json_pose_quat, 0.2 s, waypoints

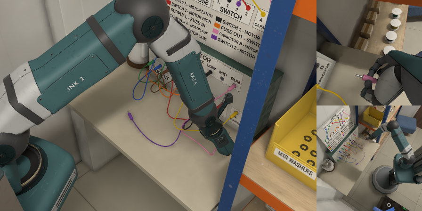R 474 -402 892, 70 12 -70, -45 -68 -57, 0, tips 18 38 105, 20 58 107, 6 44 63. Base. Camera -258 -393 1717, 69 19 -70, 27 -96 1
{"arm": {"position": [0.474, -0.402, 0.892], "rotation": [0.204, -0.857, 0.343, -0.327], "gripper": 0.000, "thumb": [0.018, 0.038, 0.105], "index": [0.020, 0.058, 0.107], "middle": [0.006, 0.044, 0.063]}, "base": [0.000, 0.000, 0.000]}

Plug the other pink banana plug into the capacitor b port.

{"arm": {"position": [0.513, -0.427, 0.883], "rotation": [0.223, -0.833, 0.393, -0.319], "thumb": [0.020, 0.055, 0.095], "index": [0.021, 0.042, 0.097], "middle": [0.006, 0.045, 0.063]}}
